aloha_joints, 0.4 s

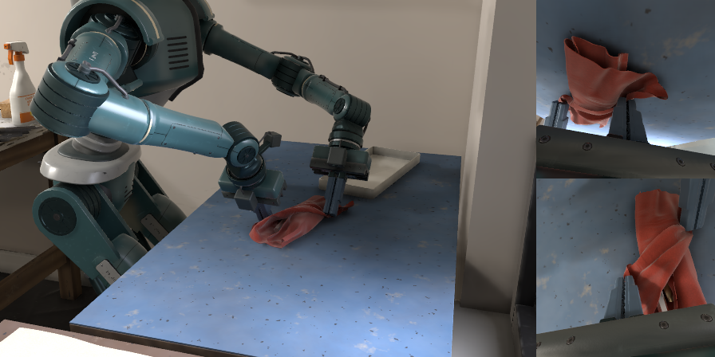R joints 62 80 -92 127 -92 39 -36, 333 -208 17, 15 56 -82, 97 -26 0, 2. L joints 67 0 -82 65 92 -61 -48, 457 -167 20, -14 -57 -81, 97 -23 -1, 2. Torso joints 317. Base. Camera 502 -1341 475, -13 94 -32, 99 15 1
[1.168, 0.005, -1.432, 1.126, 1.607, -1.060, -0.835, 0.02, 1.075, 1.400, -1.602, 2.225, -1.600, 0.678, -0.634, 0.02, 0.317, 0.000, 0.000, 0.000]

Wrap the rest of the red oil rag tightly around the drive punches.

[1.169, 0.006, -1.432, 1.127, 1.607, -1.060, -0.834, 0.00, 1.108, 1.439, -1.566, 2.243, -1.531, 0.732, -0.663, 0.00, 0.317, 0.000, 0.000, 0.000]
